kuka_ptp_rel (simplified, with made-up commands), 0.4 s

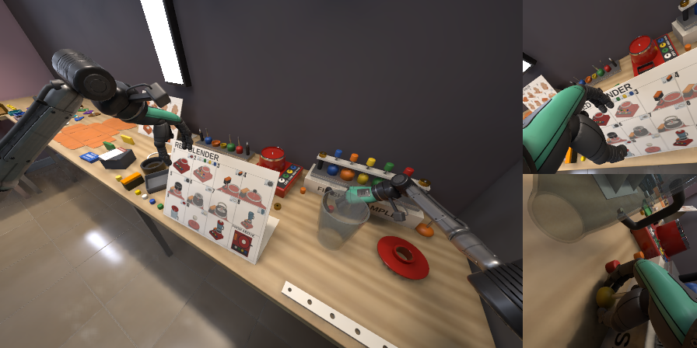R joints 43 40 -31 52 88 -67 -94, 571 -354 16, 23 -5 -97, 27 96 1, 34, tips 15 24 124, 23 74 125, 6 72 125, -10 40 65, -21 39 59. L joints 59 52 -31 113 61 -93 27, 500 220 335, 0 -1 -100, -97 25 -1, 64, tips 15 -7 124, 24 -86 125, 6 -86 126, -10 -40 66, -21 -39 60. Torso joints 329. Base. Head 0 36. Camera 108 1 577, 78 0 -63, 0 -100 0

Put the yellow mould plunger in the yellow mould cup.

R: PTP_REL {A1 -0.13, A2 0.15, A3 0.02, A4 0.43, A5 -0.01, A6 -0.01, A7 0.28}
R: GRIP(16.3)
R: SET_thumb({thumb_x 0.0, thumb_y 2.5, thumb_z -0.3})
R: SET_index({index_x 0.1, index_y -2.1, index_z 0.6})
R: SET_middle({middle_x 0.0, middle_y -1.4, middle_z -0.2})
R: SET_ring({ring_x 0.0, ring_y 0.0, ring_z -2.4})
R: SET_little({little_x 0.4, little_y 0.0, little_z -1.9})
L: GRIP(64.1)
